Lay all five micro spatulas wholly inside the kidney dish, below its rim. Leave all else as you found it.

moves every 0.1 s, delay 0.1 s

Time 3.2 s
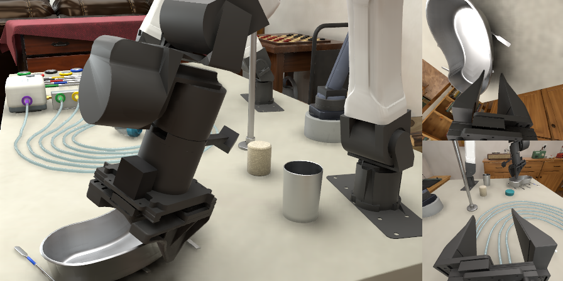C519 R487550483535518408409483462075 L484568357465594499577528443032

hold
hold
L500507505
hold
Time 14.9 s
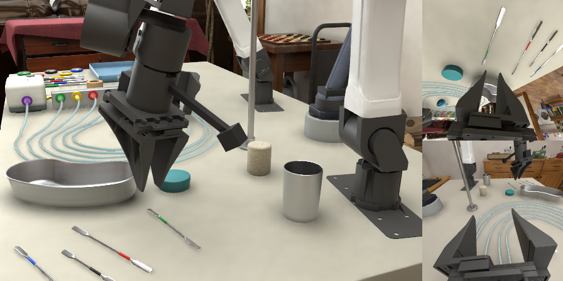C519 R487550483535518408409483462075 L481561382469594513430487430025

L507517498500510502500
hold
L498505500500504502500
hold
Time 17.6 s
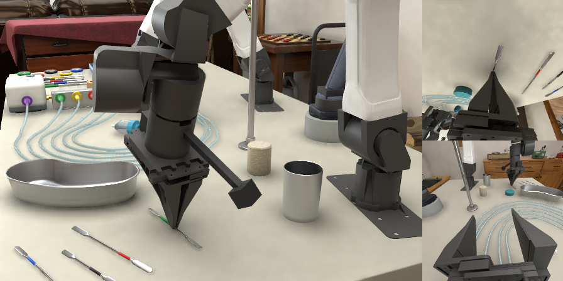C519 R487550483535518408409483462075 L489573380483595528421504439001

L452441508496466506500
L433459519496457506500
L429483534498450501500
L430502541500445496500
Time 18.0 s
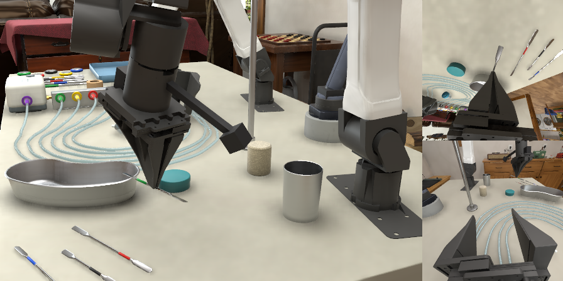C519 R487550483535518408409483462075 L476555383470593519438497421001

L432511543500446495500
L435510541499451497500
L442507533499461501500
L453507523499472503500
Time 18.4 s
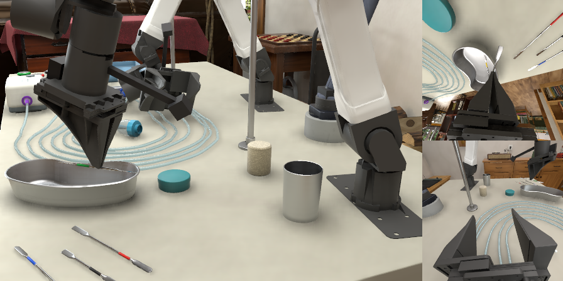C519 R487550483535518408409483462075 L455558396468594507475499403001

L475510512
L491513505499489498500
hold
hold
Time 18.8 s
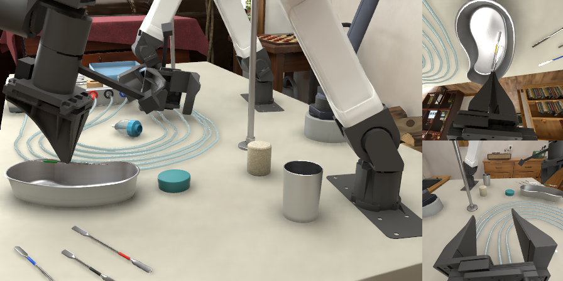C519 R487550483535518408409483462075 L447559401465594502491498400001

L498507500
hold
L498505500
hold
L498506500
L496513502500498500500
L495521504
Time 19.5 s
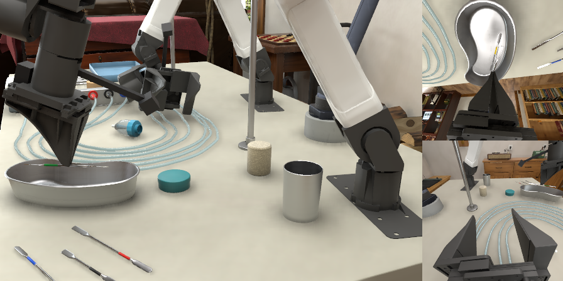C519 R487550483535518408409483462075 L447560401466594501493498400001

L496532504
L500541505500499498500
L504544505499499496500
L504540504
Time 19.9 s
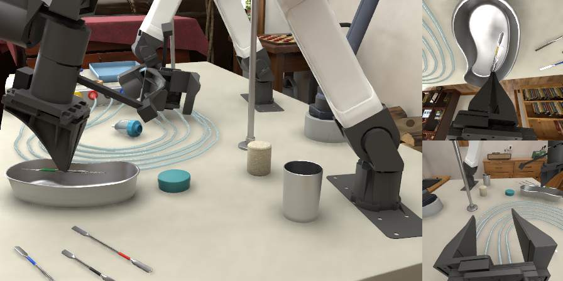C519 R487550483535518408409483462075 L447565402465594501494499400001

L502531503499500497500
L501524502499500498516
hold
hold
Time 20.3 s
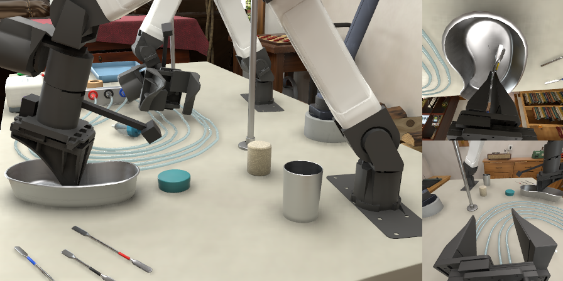C519 R487550483535518408409483462075 L448572402468595501494499400016

hold
hold
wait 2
L508495500499501496500
L510477498499504496500
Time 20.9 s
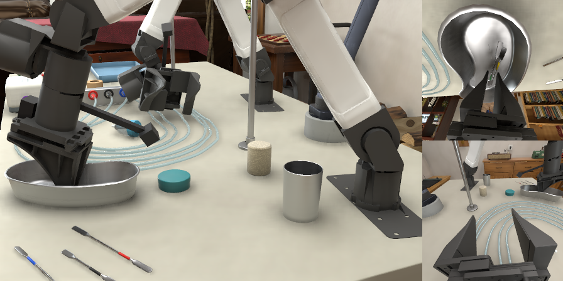C519 R487550483535518408409483462075 L447572402467594501494499400017

L506458492498510499500
L498443484497517506508
L504447469496527510500
L518460453494534510500
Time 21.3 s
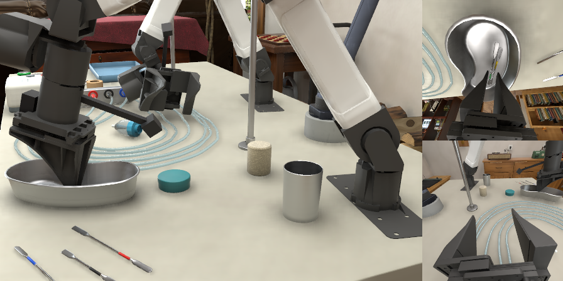C519 R487550483535518408409483462075 L448568401470595501489498401025

L532476438492539508500
L542494431490541505500
L539504435490539505500
L532507442492534506500
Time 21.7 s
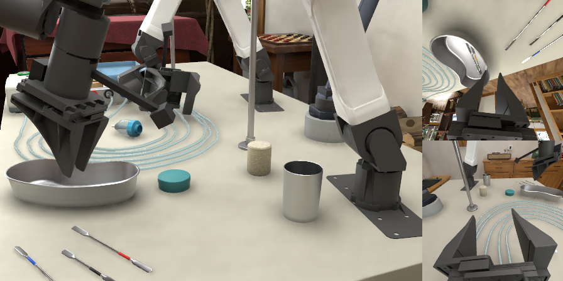C519 R487550483535518408409483462075 L458558382464593505460490409025

L523509458494526507500
L515512472496518506500
L509515487498512504500
L505515496500508502500
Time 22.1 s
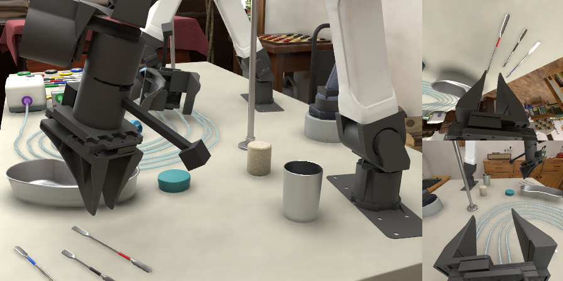C519 R487550483535518408409483462075 L468563369465593508443485419025

L501509500
L498504501
hold
hold
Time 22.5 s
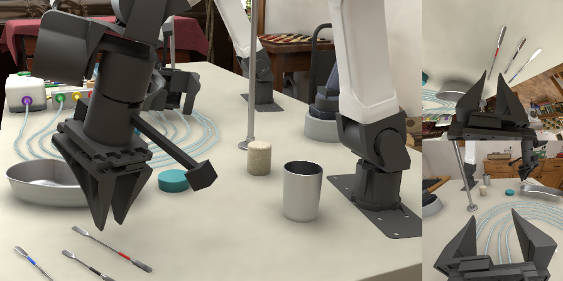C519 R487550483535518408409483462075 L469566368465593509439485422025

hold
hold
L505507504507503496500
L507512506513504492500
L501517499514503493500
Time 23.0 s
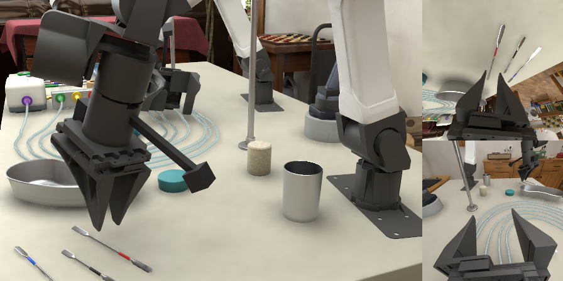C519 R487550483535518408409483462075 L469567369465593510439486422025

L492519490512502495500
L494521491509501497500
L500522497506501497500
L504519503
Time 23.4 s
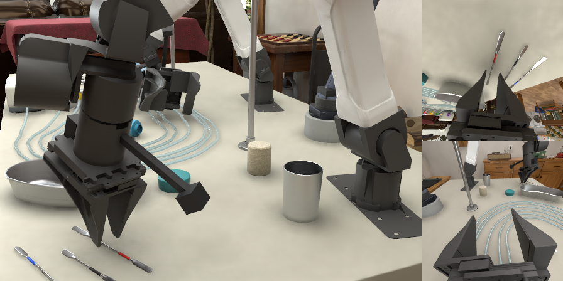C519 R487550483535518408409483462075 L468571366470594519438496422025

L505516505503502498474
L505515505503501498500
hold
hold
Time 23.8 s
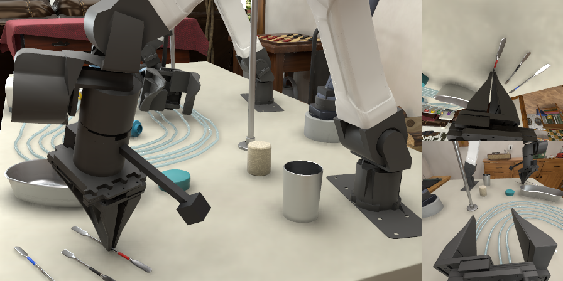C519 R487550483535518408409483462075 L469573367472593522438500422001

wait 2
L509495503502500496500
L513476505503497494500
L506454506501491497500
L492436508499483502500
L472435519496473507500
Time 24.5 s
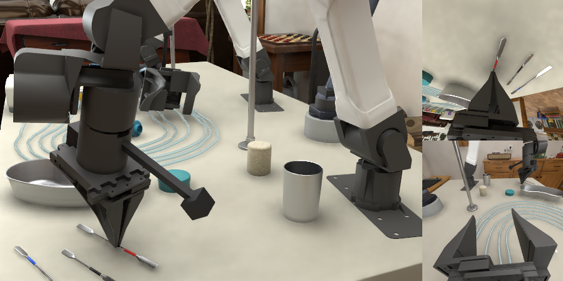C519 R487550483535518408409483462075 L471570368476594524440505420001

L460448537495466508500
L458474559497461504500
L460498573500458499500
L461507574501459498500
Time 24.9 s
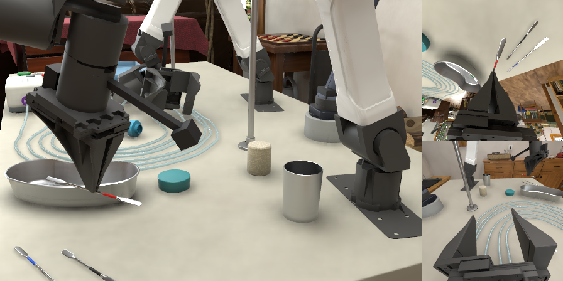C519 R487550483535518408409483462075 L461556379465593513459498409001

L458510566501463499500
L462511551500471500500
L469510535499479502500
L482510519499486501500
